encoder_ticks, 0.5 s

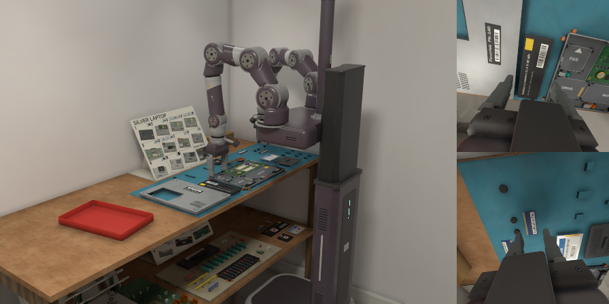R joints 23 55 23 81 1 22 62, 450 -349 61, -1 1 -100, -100 -8 1, 42. L joints 8 31 41 115 -2 -7 -6, 308 221 89, 1 0 -100, -1 -100 0, 80. Torso joints 812. Base. Camera -928 1764 785, 58 -76 -30, -80 -61 0
2304,2672,2311,2965,2060,2302,2755,42,2138,2403,2511,3355,2020,1963,1978,80,812,0,0,2048

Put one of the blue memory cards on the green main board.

2315,2705,2306,2935,2054,2299,2785,42,2137,2403,2512,3355,2022,1963,1976,80,812,0,0,2048
